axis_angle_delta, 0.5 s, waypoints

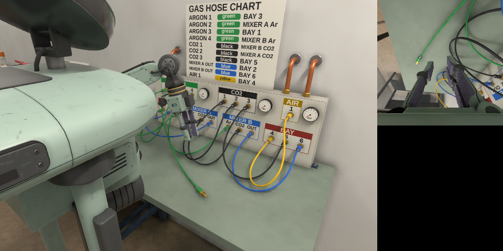R 562 22 156, 5 -27 -96, 98 19 0, 30. Base. Camera -30 -421 519, 73 55 -41, 60 -80 -1

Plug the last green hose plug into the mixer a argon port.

position: -8.3 -10.8 -4.3; rotation: -0.06 0.01 -1.00 29.9
base: 0.0 0.0 0.0
